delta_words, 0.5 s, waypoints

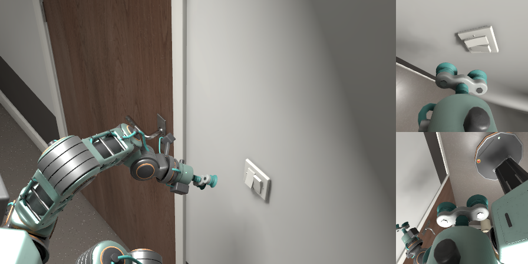R -83 1192 655, -1 97 24, -69 17 -70, 40. L 46 1292 1044, 84 53 12, 52 -73 -43, 40. Camera 2506, 1 73 69, 100 -2 0

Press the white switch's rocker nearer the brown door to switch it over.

done
